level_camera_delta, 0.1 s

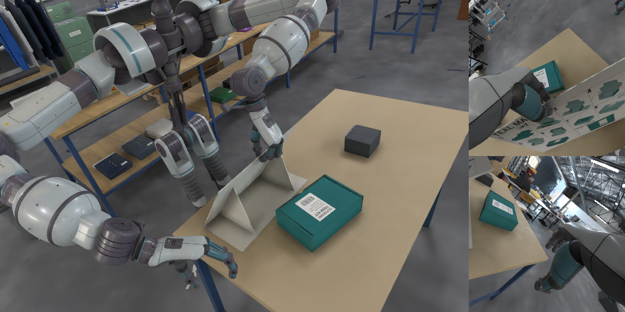R -172 682 425, 36 92 -14, 93 -35 7, 86, tips 21 5 154, 30 111 155, 5 111 155. L -12 616 805, -26 94 23, -71 -34 61, 1, tips 21 -47 153, 30 -67 154, 5 -68 153. Base. Camera 1673, -10 60 80, 99 17 0

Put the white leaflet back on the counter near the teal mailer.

R501500499500500500499t500501500i500500500m500500500 L500501500500500500501t500499500i500498500m500498500
